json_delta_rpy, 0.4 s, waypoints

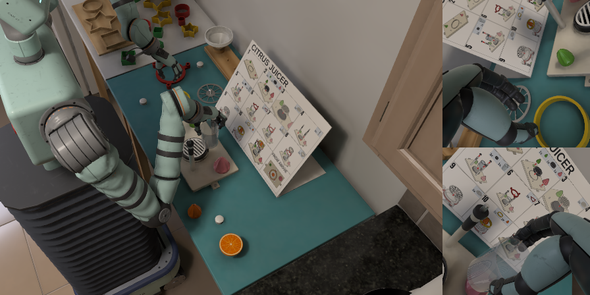R 387 -146 987, 0 1 -100, 100 -1 0, 50, tips 12 8 105, 18 70 105, 3 71 105. L 392 162 931, -1 0 -100, -76 64 0, 28, tips 13 -19 104, 18 -59 105, 3 -59 105. Base. Camera 33 -878 1999, 28 52 -81, 88 -48 -1

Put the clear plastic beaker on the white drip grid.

{"right": {"position": {"x": -26.5, "y": 63.1, "z": -44.3}, "rotation": {"roll": -0.1, "pitch": 0.2, "yaw": -8.6}, "grip": 0.44, "thumb": {"thumb_x": 1.3, "thumb_y": 13.9, "thumb_z": -1.8}, "index": {"index_x": -0.5, "index_y": -9.3, "index_z": -0.8}, "middle": {"middle_x": 0.1, "middle_y": -5.2, "middle_z": -0.7}}, "left": {"position": {"x": -0.4, "y": 1.0, "z": 0.0}, "grip": 0.34, "thumb": {"thumb_x": -0.1, "thumb_y": 0.0, "thumb_z": 0.0}, "index": {"index_x": 0.7, "index_y": -0.5, "index_z": 0.1}, "middle": {"middle_x": 0.0, "middle_y": 0.4, "middle_z": -0.2}}, "base": {"forward": 0.0, "left": -0.1, "turn_left": 0.0}}
